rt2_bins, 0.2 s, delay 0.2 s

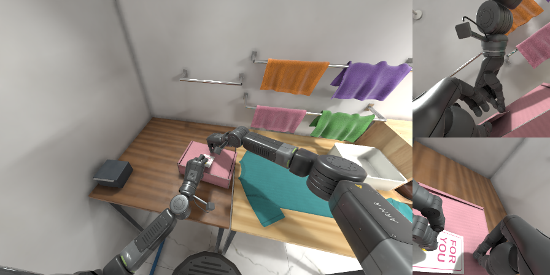R 584 55 858, 8 11 -99, 60 79 14, 0, tips 8 46 122, 18 46 124, 6 43 69, -10 41 61, -22 40 55. L 486 81 875, 83 -14 -55, -54 9 -84, 15, tips 15 -32 124, 24 -62 125, 6 -62 125, -10 -40 66, -22 -39 59. Base. Head 8 42. Camera 82 12 1426, 72 10 -68, 14 -99 0

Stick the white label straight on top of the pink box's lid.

0 128 128 128 128 128 128 255 127 130 127 128 127 128 128 128 129 128 128 128 127 128 129 121 132 131 128 128 127 212 128 129 128 128 128 128 128 128 128 128 128 128 128 128 128 128 128 128 128 128
